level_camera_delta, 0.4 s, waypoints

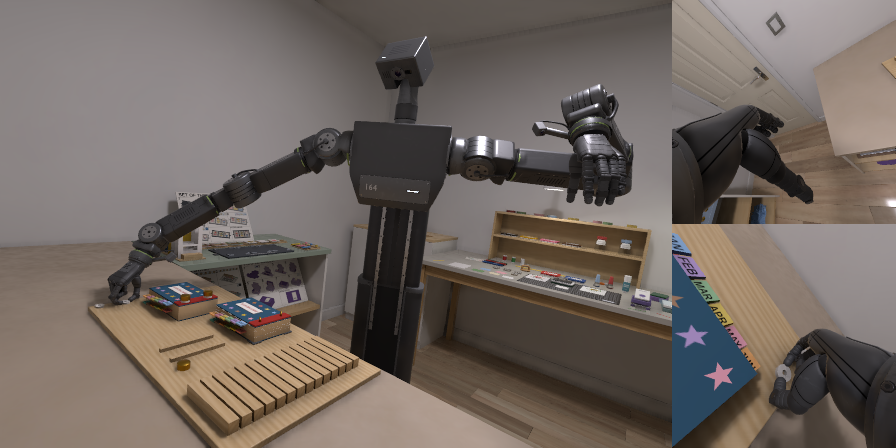R -545 391 931, 0 100 0, -37 0 -93, 9, tips 14 24 90, 15 55 91, 5 37 54, -9 35 48, -18 35 44. L 428 -19 610, 0 100 0, 29 0 96, 81, tips 13 10 103, 18 -89 104, 3 -90 105, -11 -90 102, -24 -88 86. Base. Camera 400, 1 12 99, 99 -10 0

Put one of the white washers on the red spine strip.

R499462500500500500497t501502500i501498500m500500502r500500502l500499502 L500500500500500500500 B500501500
